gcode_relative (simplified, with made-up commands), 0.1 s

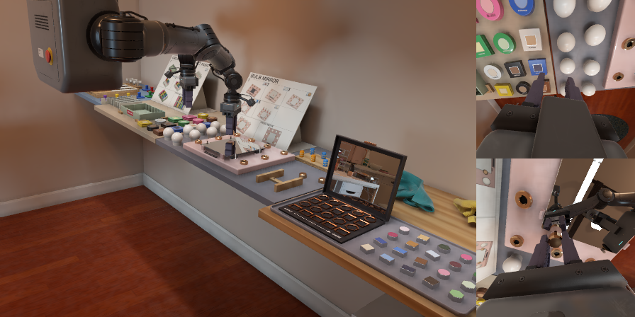R 605 19 71, 0 0 -100, -84 -54 0, 26. L 550 270 141, 0 0 -100, -30 -96 0, 42. Base. Camera -419 -1295 543, 59 73 -33, 79 -62 5

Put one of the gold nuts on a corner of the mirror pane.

T1 G91 G1 X-0.1 Y-0.4 Z-1.6 A0.0 B0.0 C0.0 S0.3
